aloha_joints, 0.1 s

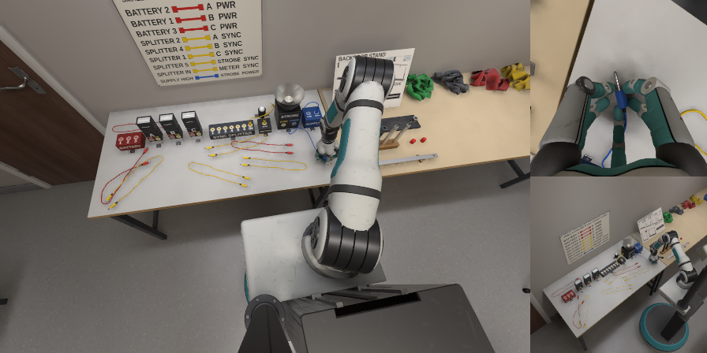R joints 21 67 92 -25 25 -61, 530 -230 778, -8 -16 -98, 44 88 -18, 30, tips 0 -23 146, 23 -8 146, 13 19 146, -13 19 147, -22 -7 147. Torso joints 816. Base. Camera 4 175 1741, 44 -7 -90, -16 -99 0
[0.369, 1.161, 1.602, -0.442, 0.433, -1.068, 0.19, 0.000, -0.023, 0.146, 0.023, -0.008, 0.146, 0.013, 0.019, 0.146, -0.013, 0.019, 0.147, -0.022, -0.007, 0.147, 0.816, 0.000, 0.000, 0.000]

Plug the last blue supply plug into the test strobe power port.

[0.270, 1.208, 1.544, -0.728, 0.603, -0.728, 0.20, 0.000, -0.023, 0.147, 0.022, -0.008, 0.146, 0.014, 0.020, 0.147, -0.013, 0.019, 0.147, -0.022, -0.007, 0.147, 0.815, 0.000, 0.000, 0.000]
